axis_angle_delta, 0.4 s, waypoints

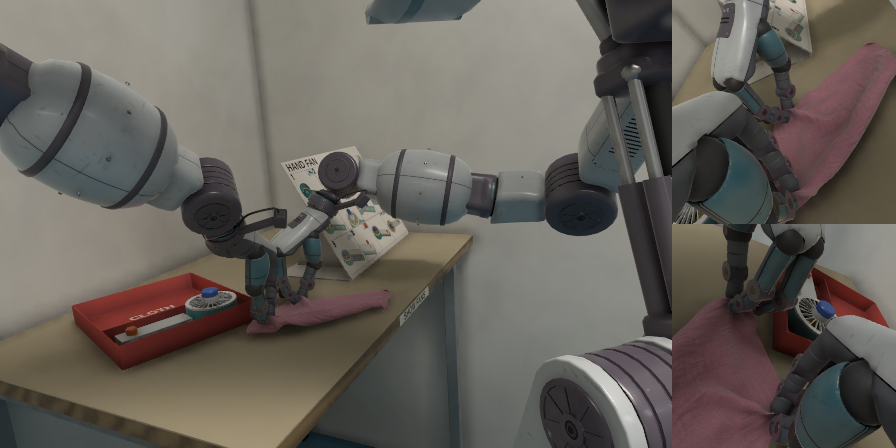R 514 274 19, 0 3 -100, -18 98 3, 0, tips 23 51 151, 30 69 153, 6 68 153. L 387 350 43, 1 0 -100, -95 33 -1, 0, tips 22 -50 152, 30 -69 154, 6 -68 153. Base. Camera -432 378 358, 96 -20 -21, -22 -97 -8

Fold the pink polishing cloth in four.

right position: 0.0 0.0 0.5; rotation: 0.48 -0.85 0.21 0.1; thumb: 0.0 0.6 -0.1; index: 0.0 -0.5 -0.1; middle: 0.0 -0.1 0.0
left position: 0.0 0.0 0.1; thumb: 0.1 -0.5 -0.2; index: 0.0 0.7 -0.2; middle: 0.0 -0.1 0.0
base: 0.0 0.0 0.0
